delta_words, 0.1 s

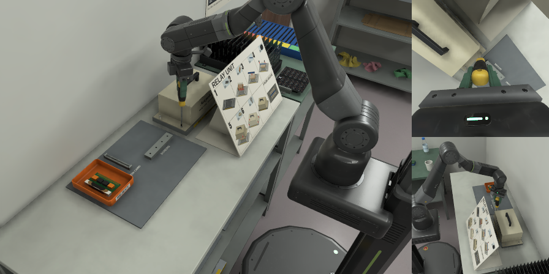R -47 740 1042, 1 100 0, 33 -1 -94, 31. Base. Camera 934, 4 68 74, 100 -5 0

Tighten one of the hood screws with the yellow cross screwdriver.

R right 1 down 2 away 1 cw 25 close 10 B500500500
